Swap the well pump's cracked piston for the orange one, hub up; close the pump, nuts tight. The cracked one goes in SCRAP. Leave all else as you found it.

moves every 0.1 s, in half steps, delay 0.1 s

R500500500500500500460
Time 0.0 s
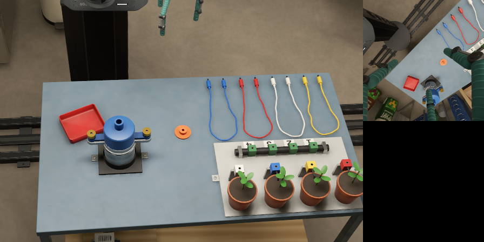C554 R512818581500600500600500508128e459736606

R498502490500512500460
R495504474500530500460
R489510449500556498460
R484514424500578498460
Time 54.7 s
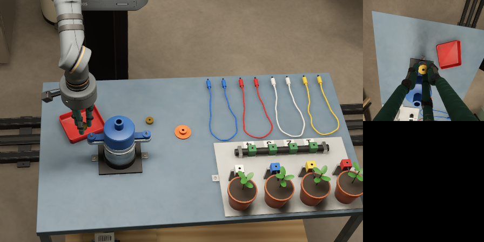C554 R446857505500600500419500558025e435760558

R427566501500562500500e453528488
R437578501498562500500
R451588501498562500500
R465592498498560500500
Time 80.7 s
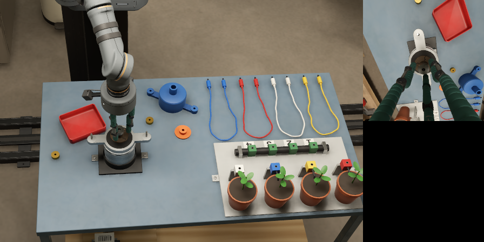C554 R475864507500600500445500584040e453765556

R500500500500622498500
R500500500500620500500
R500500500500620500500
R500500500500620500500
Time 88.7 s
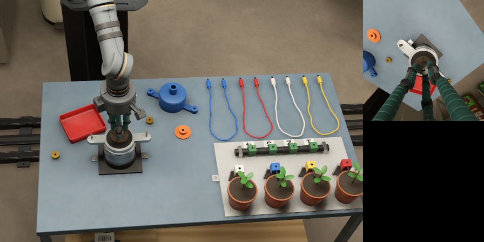C554 R475863507500600500504500400028e456762556

R500500500500492500500
R500500500500450500500
R500498500500406500500
R500498500500384500500
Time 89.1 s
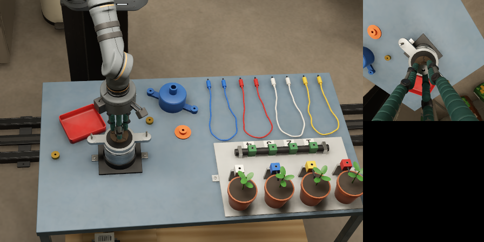C554 R475863507500600500519500402027e456762556

R500498500500380500500e492508499
R500498500500378500500
R500498500498380500500
R500498500498380500500
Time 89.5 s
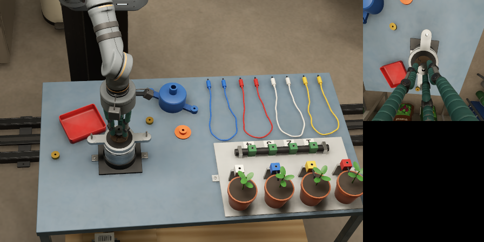C554 R475863507500600500588500452027e455763556

R500498500498380502500
R500498498498378502500
R500496498500380500500
R500496498500380500500
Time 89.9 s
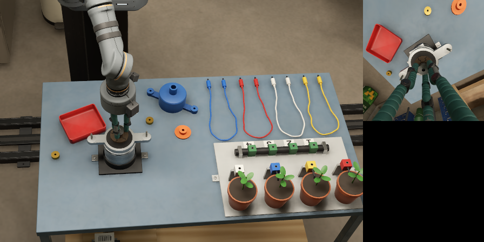C554 R475863507500600500592500539027e454764556

R502496498498380500500
R502496498498380500500
R502496498498378500500
R502496500498378500500
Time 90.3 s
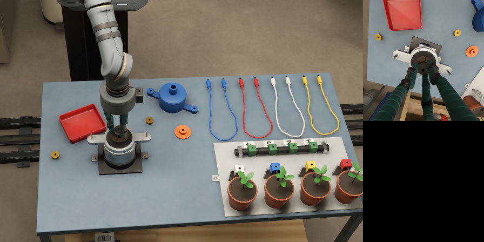C554 R475863507500600500538499592027e454764556

R502496500498378500500
R502494500498380500500
R502494500498380500500
R502494500498380500500
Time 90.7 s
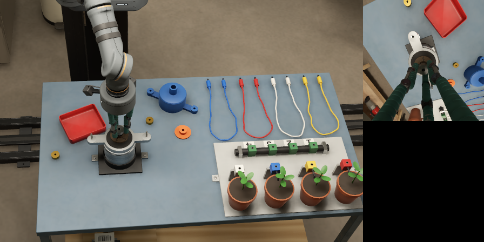C554 R475863507500600501442499581027e453765556

R502496500498388500500e493506505
R500500500500428500500
hold
R500500500500496500500
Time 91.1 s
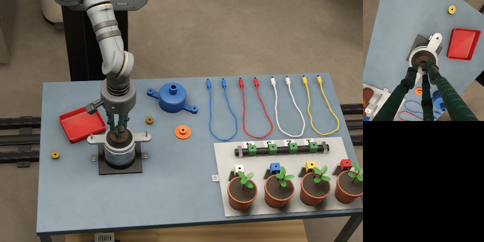C554 R475862507500600500402500520027e453766556

hold
hold
R500494500
R500486500
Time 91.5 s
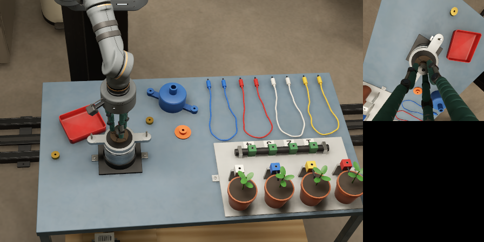C554 R475862507499600500402500518027e453765556

R500478500
R501472504
R501472518502504500500
R504476534502508500500
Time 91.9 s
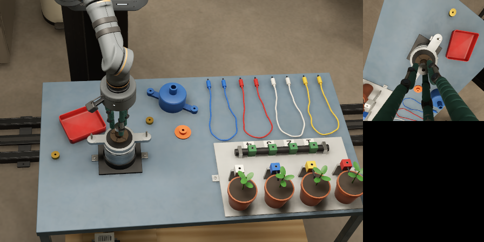C554 R475859507500600499402500518027e452763558

R509490563500510500500
R512506589500514500500
R514526601502516500500
R514542597502516500500
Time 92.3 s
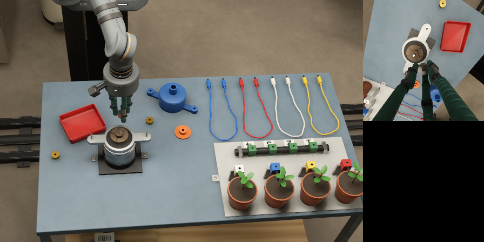C554 R477856520500600499403500526027e451756566

R512560589502514500500
R510572579502514500500
R508584566502516500500
R508596553502516500500
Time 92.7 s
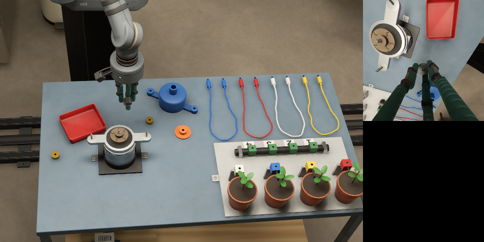C554 R479868539500600499407500536027e453755574

R505602540502516500500
R503600526500514500500
R501584514500512498500
R501562506500510498500
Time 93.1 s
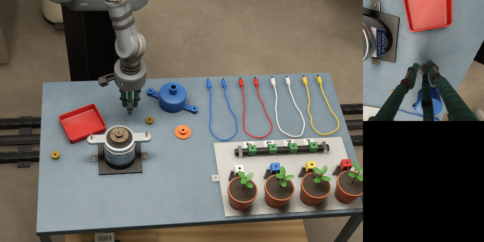C554 R481890548499600500412499547027e461765570

R500538500
R500522500
R500508500
hold
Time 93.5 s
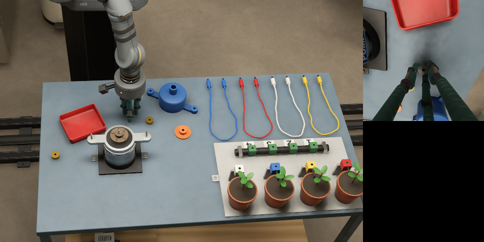C554 R481900549500600500414500551027e464772567

hold
R500504500500500500513
hold
hold
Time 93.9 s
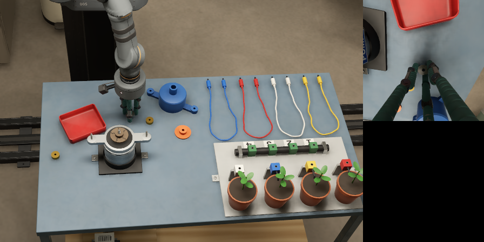C554 R481900549500600500414500551028e464772567

hold
hold
hold
R500496500
